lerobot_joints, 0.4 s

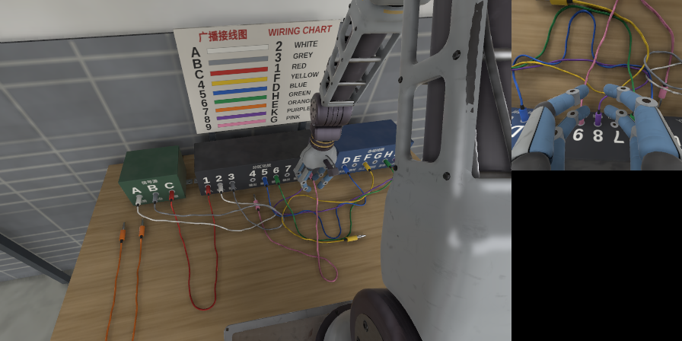R joints 9 33 125 -1 23 -104, 675 -71 96, -1 -1 -100, -11 99 0, 21, tips 18 -19 146, 18 18 147, -18 19 147, -18 -19 147. Torso joints 486. Base. Head -10 47. Camera 250 176 637, 68 -12 -73, -17 -99 0
{"j1.pos": 9.0, "j2.pos": 32.8, "j3.pos": 125.0, "j4.pos": -1.2, "j5.pos": 23.0, "j6.pos": -104.3, "grip.pos": 16, "thumb_x.pos": 18.3, "thumb_y.pos": -18.6, "thumb_z.pos": 146.3, "index_x.pos": 18.4, "index_y.pos": 18.2, "index_z.pos": 146.5, "middle_x.pos": -18.4, "middle_y.pos": 19.0, "middle_z.pos": 147.1, "ring_x.pos": -18.4, "ring_y.pos": -18.9, "ring_z.pos": 147.0, "t1.pos": 485.9, "forward.pos": 0.0, "left.pos": 0.0, "turn_left.pos": 0.0, "pan.pos": -9.8, "tilt.pos": 46.8}

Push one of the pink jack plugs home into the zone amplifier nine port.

{"j1.pos": 0.2, "j2.pos": 29.3, "j3.pos": 133.9, "j4.pos": -4.6, "j5.pos": 19.6, "j6.pos": -108.8, "grip.pos": 17, "thumb_x.pos": 18.3, "thumb_y.pos": -18.5, "thumb_z.pos": 146.3, "index_x.pos": 18.4, "index_y.pos": 18.6, "index_z.pos": 146.8, "middle_x.pos": -18.4, "middle_y.pos": 18.8, "middle_z.pos": 147.1, "ring_x.pos": -18.4, "ring_y.pos": -18.7, "ring_z.pos": 147.1, "t1.pos": 485.7, "forward.pos": 0.0, "left.pos": 0.0, "turn_left.pos": 0.0, "pan.pos": -9.8, "tilt.pos": 46.8}
